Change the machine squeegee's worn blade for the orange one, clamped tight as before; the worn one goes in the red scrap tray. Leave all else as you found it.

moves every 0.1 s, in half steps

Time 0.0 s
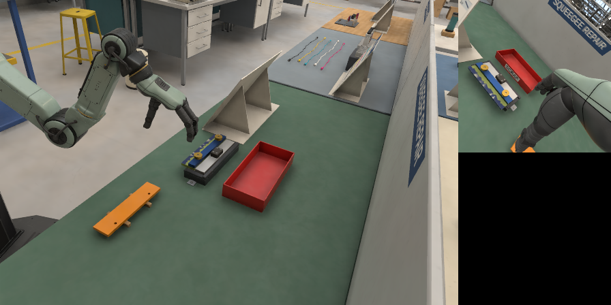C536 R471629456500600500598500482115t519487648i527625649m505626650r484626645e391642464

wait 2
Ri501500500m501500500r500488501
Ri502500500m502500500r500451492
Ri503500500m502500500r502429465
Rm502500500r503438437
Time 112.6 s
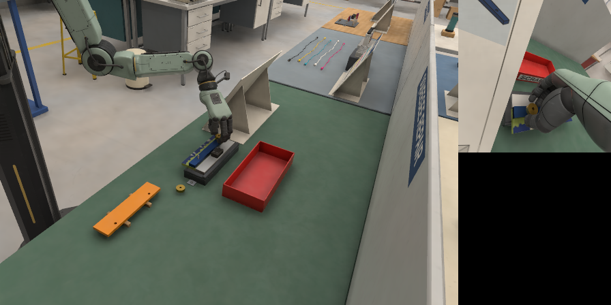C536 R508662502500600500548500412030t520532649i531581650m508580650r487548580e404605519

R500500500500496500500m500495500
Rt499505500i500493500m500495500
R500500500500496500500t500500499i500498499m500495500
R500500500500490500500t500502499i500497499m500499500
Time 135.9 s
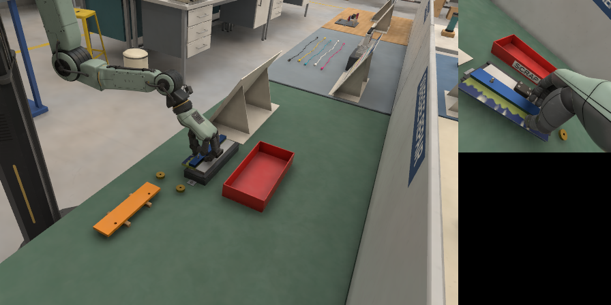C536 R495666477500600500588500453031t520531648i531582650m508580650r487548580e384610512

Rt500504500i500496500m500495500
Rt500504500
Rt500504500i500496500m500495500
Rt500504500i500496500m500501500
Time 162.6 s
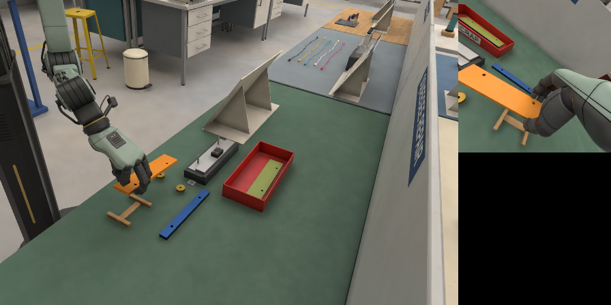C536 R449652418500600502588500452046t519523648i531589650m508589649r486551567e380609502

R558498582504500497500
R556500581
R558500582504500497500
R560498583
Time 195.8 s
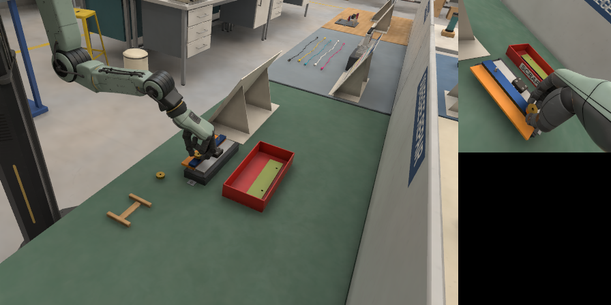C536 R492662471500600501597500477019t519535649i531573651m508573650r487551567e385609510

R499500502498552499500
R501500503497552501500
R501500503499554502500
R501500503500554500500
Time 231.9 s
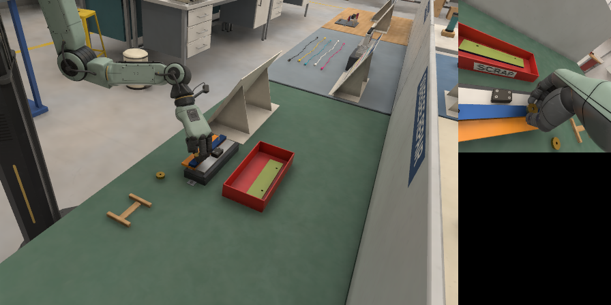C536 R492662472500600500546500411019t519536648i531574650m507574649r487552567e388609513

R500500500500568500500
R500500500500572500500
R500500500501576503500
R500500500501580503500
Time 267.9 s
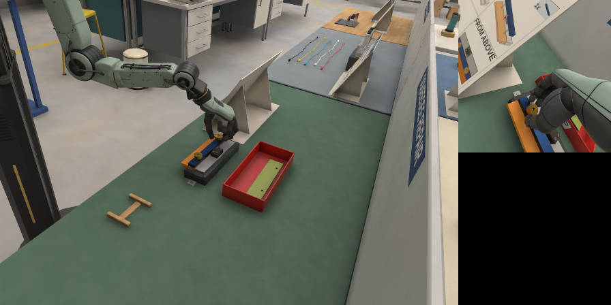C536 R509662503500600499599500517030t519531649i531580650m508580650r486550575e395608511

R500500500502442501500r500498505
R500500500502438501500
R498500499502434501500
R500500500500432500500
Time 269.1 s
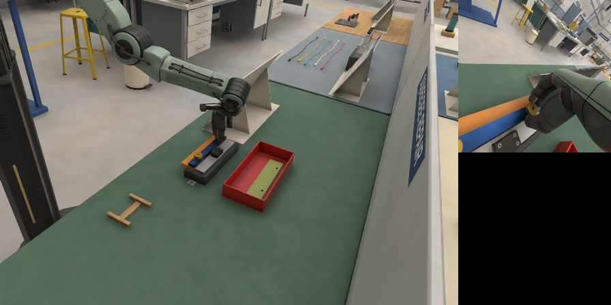C536 R509662503501600500484500599030t519531649i531581650m508580650r486548580e440583496

R500498500498456504500
R498500499499474502500
R498498499
hold
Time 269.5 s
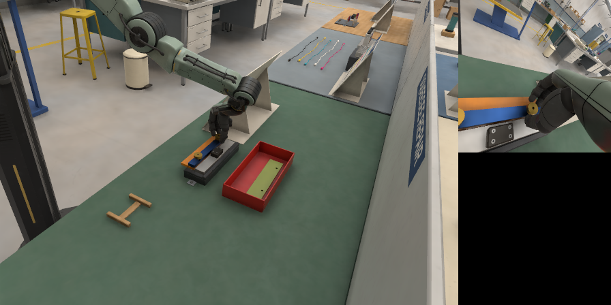C536 R509662502500600500458500591030t519531649i531581650m508580650r486548580e448575496

hold
Rt500501500
Rt500504500i500496500m500496500
R502500501500502500500t500505500
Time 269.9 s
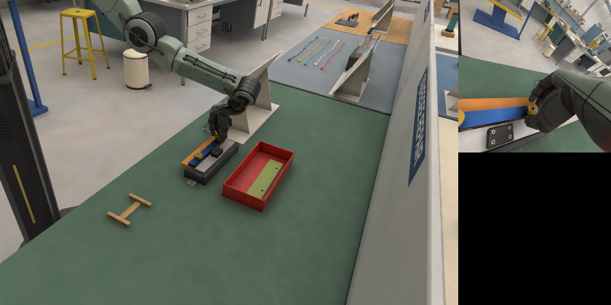C536 R508662502500600500459500591030t519532649i531581650m508580650r486548580e448575496

R500500500500504500500t500505500i500496500m500496500
R498500499500506500500t500499500i500495500m500495500
R499500502500510500500t500499500
R499500502500520500500i499500500m500495500
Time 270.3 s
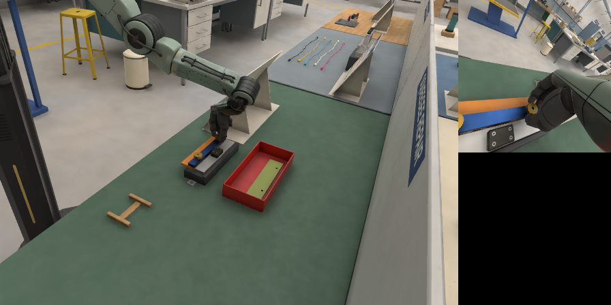C536 R509662502500600500462500593022t519534649i531576650m508575650r486548580e446577496

R500500500500532500500t501505499i499500499m500500499
R499500497500548500500t501509498i499498499m500499499r500500497
R499502497500560500500t501512497i500495499m500497498r500500496
R498502499501568498500
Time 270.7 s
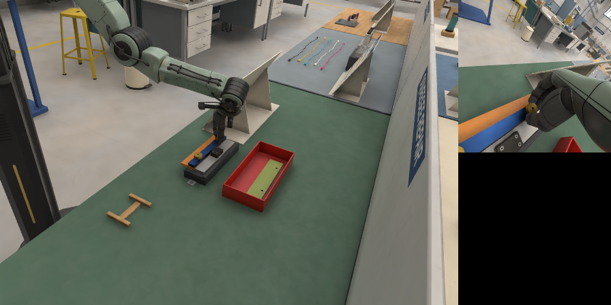C536 R509662502499600500498500600020t519536648i531576650m508574650r486548577e434587497

R499500502499574497500i499494499r500500496
R499500502498578499500m500495498
R499502502500578500500m500496498r500500497
R499502502501578498500t503509498r500501497
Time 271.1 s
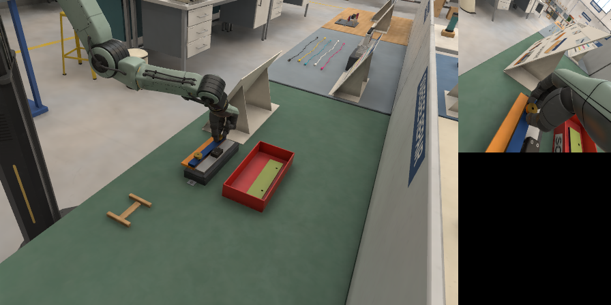C536 R509662502499600500553501584019t518536648i531575650m508574649r486548573e416600501

R499500502501574498500
R499500502498570499500t503510498r500501497
R499502502498566499500
R499500502499564497500r500501497
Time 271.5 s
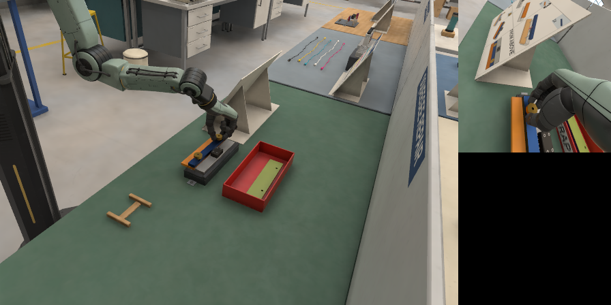C536 R508662502499600501590501544020t518536648i531575650m508574649r486550570e401606508

R501500503498560499500
R501500503498558499500
R501500503498556499500r500502499
R501502503498554499500
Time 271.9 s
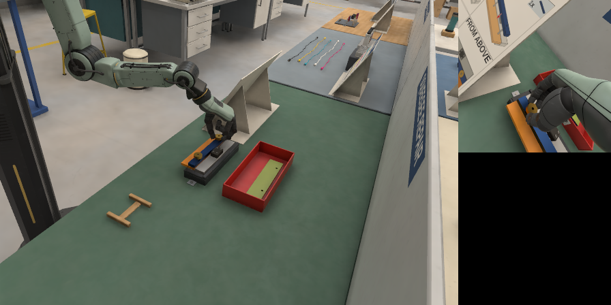C536 R508662502500600501600500505020t518536648i531575650m508574649r486550568e394608512

R501500503498554499500
R501500503498554499500
R503502504498554499500
R503500504499554502500
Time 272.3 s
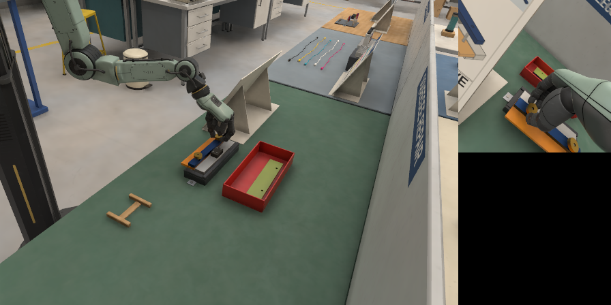C536 R508662502500600501591500459020t518535649i531575650m508574649r486552567e393608515

R502500501499556502500
R504500502497556501500
R503500504497550501500
R504500502497538501500
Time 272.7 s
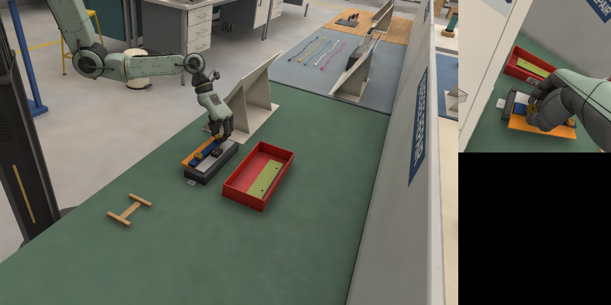C536 R508662502500600500567500426020t518536648i531575650m508574649r486552567e398607517

R504500502499520502500
hold
Rt504510498i499495498m500497499
hold
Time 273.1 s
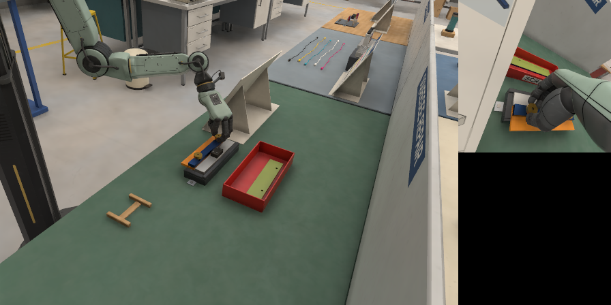C536 R508662502500600500560500420020t518536649i531575650m508574649r486552567e401606518

R504500502498498499500t503507499i499496499m500498500
R504500502500496500500t501502500i500499500m500499500
R504500502500492500500t499500500i500500501m500500499
R504500502500480500500t500499499i500501500m500501499
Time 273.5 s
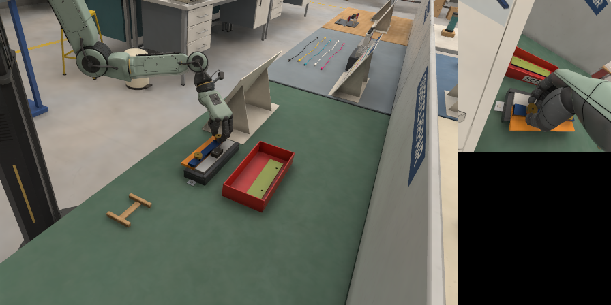C536 R508662502500600500561500421021t518535649i530575650m508574650r486552567e400607517

R502502501500466500500
R500500500500454500500t500499500i500502500m500501500
R498500499500446500500t500497500i500504500m500504500
R500500500500444500500t500496500
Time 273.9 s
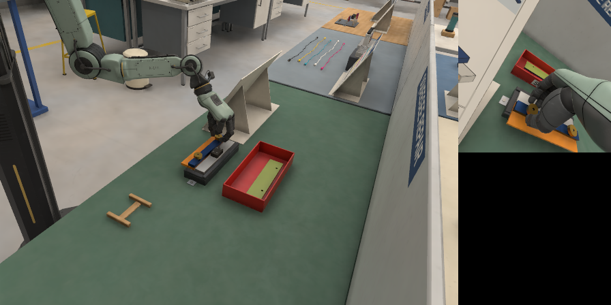C536 R509662503500600500585500447025t518532649i530577650m508577649r486552567e395608515

R500502500500444500500
R501500498501446498500t501500500i500502500m500502501r500498505
R500500500501448498500r500499506
R500500500500448500500r500499506
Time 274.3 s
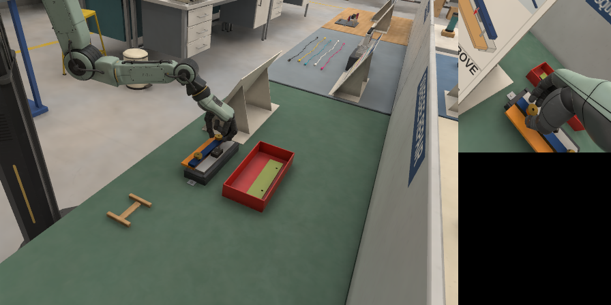C536 R509662503500600500599500486031t519530648i530580650m508580650r486551571e393608513

R498500499500446500500r500499506
R498500499502444501500r500498505
R501500498502442501500r500498505
R501502498502442501500
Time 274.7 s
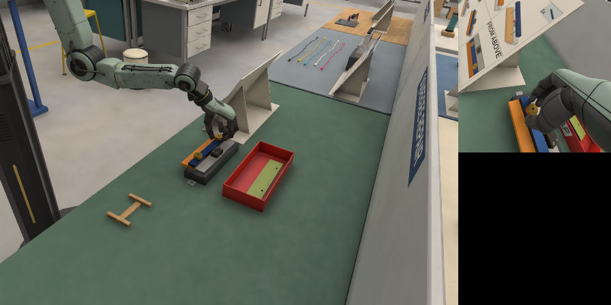C536 R508662503500600500596500529030t519531648i530581650m508580650r486549578e397607510

R500500500502440501500
R500500500500434500500
R500500500499430502500
R500500500501426503500
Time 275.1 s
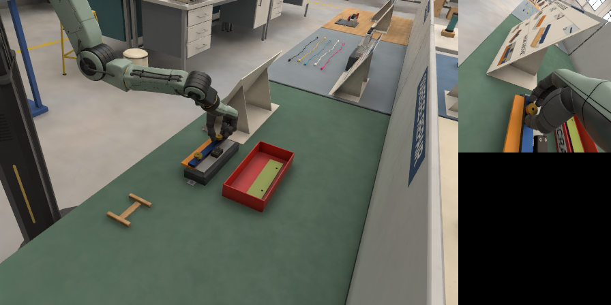C536 R509662503501600499574500567030t519531648i530581650m508580650r486548579e409603504

R500500500501420503500
R501500498501420503500
R500498500501422503500
R498498499499426502500
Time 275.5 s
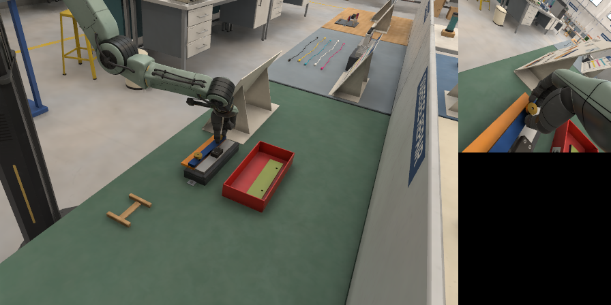C536 R509662502501600500516500599030t519531648i530581650m508580650r486548579e428593498

R497498501499432502500
R499498502499436502500
R500500500498448504500
R500500500498460504500
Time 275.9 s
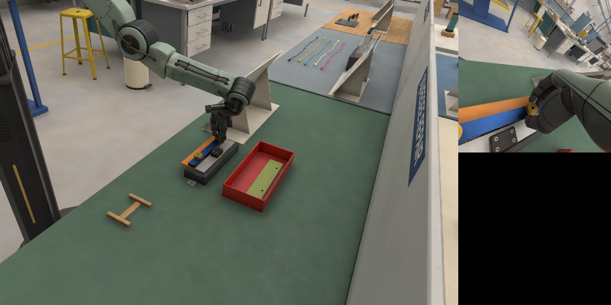C536 R509662502501600500468500595030t519531648i530581650m508580650r486548579e444579496

R500498500499476502500
hold
R497498501500498500500
hold
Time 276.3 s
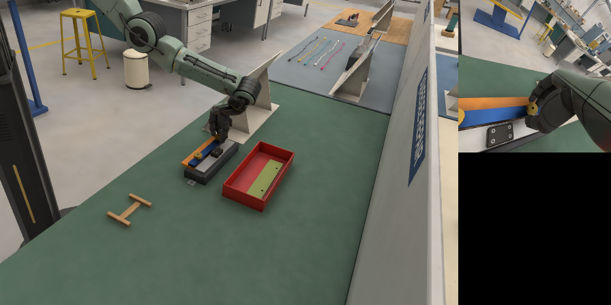C536 R509662502500600500458500591030t519531648i530581650m508580650r486548579e448575496

Rt501501500i500498500m500499500
Rt501504500i500495500m500496500
R500500500500502500500t501505500i500494500m500495500
Rt500504500i500494500m500495500
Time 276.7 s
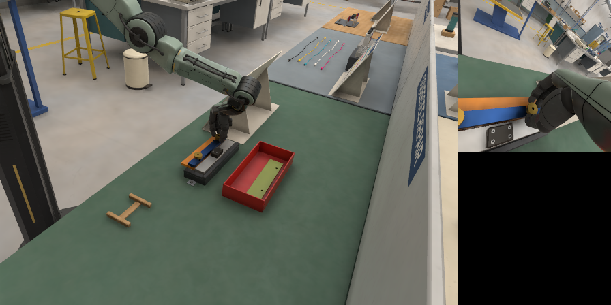C536 R509662502500600500458500591026t519533648i530578650m508578650r486548579e448575496

R500500500500504500500t500501500i500499499m500495500
R500500500500506500500t500499500i500499499m500495500
R500500500500508500500t500501500i500497499m500499500
R500500500500518500500t500505499i500495499m500499499r500500499
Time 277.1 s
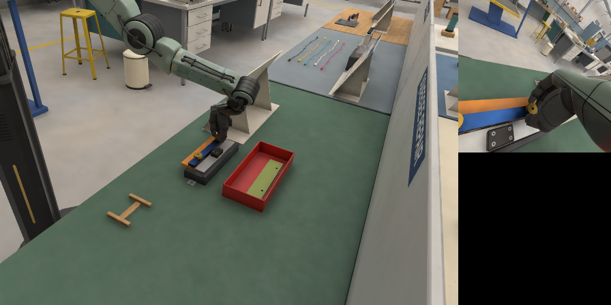C536 R509662503500600500462500593022t519533649i531576650m508574650r486548579e446577496

R498500499500530500500t501509498i499494499m500498498r500500496
R498500499500544500500i499495499
R500500500500558500500t502508498i499495499r500500496
R500500500500568500500t502508498m500496499r500500497
